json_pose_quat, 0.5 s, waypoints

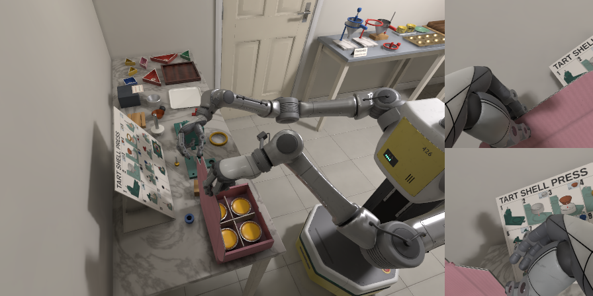R 894 -176 1017, 0 85 -53, 100 0 0, 24, tips 15 31 134, 26 71 136, 7 71 135, -11 43 71. L 866 51 1106, 44 4 -90, -89 -8 -44, 0, tips 17 -41 134, 26 -56 136, 7 -57 135, -11 -45 62. Base. Camera 940 428 1680, -17 -67 -73, -98 22 3
{"right": {"position": [0.894, -0.176, 1.017], "rotation": [0.344, -0.619, -0.618, -0.341], "gripper": 0.024, "thumb": [0.015, 0.031, 0.134], "index": [0.026, 0.071, 0.136], "middle": [0.007, 0.071, 0.135], "ring": [-0.011, 0.043, 0.071]}, "left": {"position": [0.866, 0.051, 1.106], "rotation": [0.166, -0.718, 0.658, -0.154], "gripper": 0.000, "thumb": [0.017, -0.041, 0.134], "index": [0.026, -0.056, 0.136], "middle": [0.007, -0.057, 0.135], "ring": [-0.011, -0.045, 0.062]}, "base": [0.000, 0.000, 0.000]}

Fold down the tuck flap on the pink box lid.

{"right": {"gripper": 0.025, "thumb": [0.015, 0.029, 0.134], "index": [0.026, 0.070, 0.136], "ring": [-0.011, 0.043, 0.072]}, "left": {"position": [0.842, 0.049, 1.094], "rotation": [0.289, -0.678, 0.621, -0.266], "thumb": [0.018, -0.056, 0.129], "index": [0.024, -0.048, 0.133], "middle": [0.006, -0.050, 0.132]}, "base": [0.000, 0.001, 0.000]}
